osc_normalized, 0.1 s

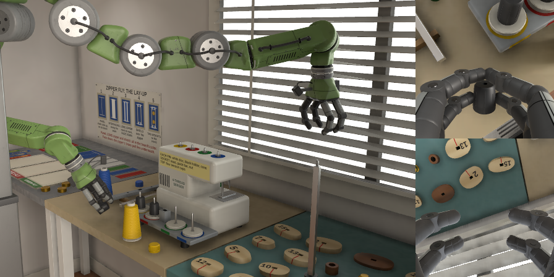R 641 -528 333, 11 0 -99, 34 94 4, 54, tips 18 -35 135, 18 35 134, -18 34 134, -18 -35 135. L 279 29 57, 47 -26 -84, -54 -84 -4, 0, tips 18 6 143, 18 -6 142, -18 -20 146, -18 20 147. Base. Camera -504 -1278 606, 67 71 -22, 73 -69 1

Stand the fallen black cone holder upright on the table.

[0.000, 0.000, 0.000, 0.000, 0.000, 0.000, 0.15, 0.000, 0.000, 0.000, 0.000, 0.000, 0.000, 0.000, 0.000, 0.000, 0.000, 0.000, 0.000, 0.002, 0.012, 0.012, -0.080, -0.125, 0.006, 1.00, 0.000, 0.048, 0.018, 0.000, -0.067, 0.023, 0.000, -0.061, 0.024, 0.000, 0.062, 0.025, 0.000, 0.000, 0.000]
